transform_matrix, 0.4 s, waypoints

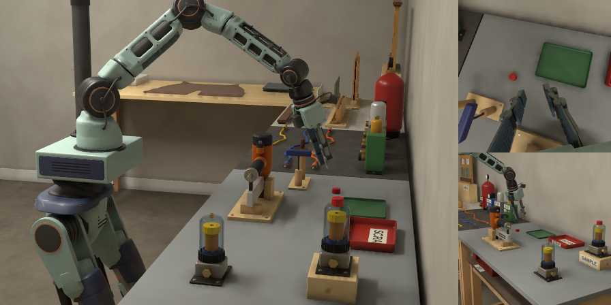R 660 195 131, 33 19 -93, 52 -85 1, 40. Camera 877 -1858 636, -23 94 -23, 97 24 1
matrix: 0.786 0.524 0.327 0.660 0.489 -0.851 0.190 0.195 0.378 0.010 -0.926 0.131; gripper: 0.040

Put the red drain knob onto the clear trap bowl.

matrix: 0.676 0.652 0.343 0.687 0.579 -0.758 0.300 0.292 0.456 -0.005 -0.890 0.061
